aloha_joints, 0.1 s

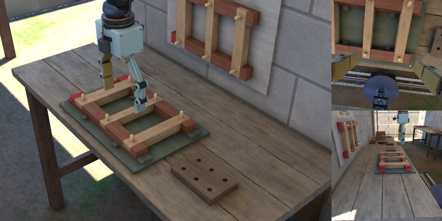R joints -2 33 120 -1 27 3, 675 21 976, 0 -1 -100, 0 -100 1, 153. Torso joints 164. Camera 74 -920 1693, 52 64 -57, 78 -63 0
[-0.037, 0.575, 2.098, -0.016, 0.465, 0.054, 0.87, 0.164]

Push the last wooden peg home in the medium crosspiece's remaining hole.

[-0.108, 0.569, 2.049, -0.004, 0.526, 0.113, 1.00, 0.164]
